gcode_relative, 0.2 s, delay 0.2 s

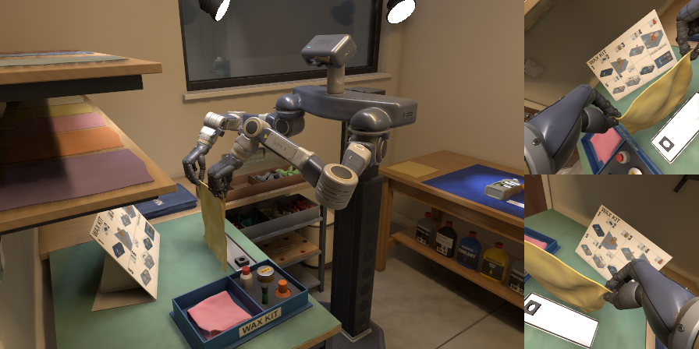R 492 -224 1074, 0 24 -97, 100 -3 0, 0, tips 16 39 125, 23 50 125, 6 49 126, -10 43 56, -22 42 51. L 506 8 1112, -1 -8 -100, -95 33 -1, 0, tips 13 -40 125, 25 -47 125, 7 -50 125, -10 -43 56, -22 -42 51. Base. Camera 955 988 1576, -49 -80 -35, -85 53 -3

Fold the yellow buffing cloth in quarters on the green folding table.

T1 G91 G1 X1.2 Y-1.4 Z10.1 A-2.2 B-0.3 C0.6 S0.0
T1 M100 (index) -0.4 -1.1 -0.9
T2 G91 G1 X-1.9 Y1.4 Z-4.6 A-0.1 B0.3 C5.3 S0.0
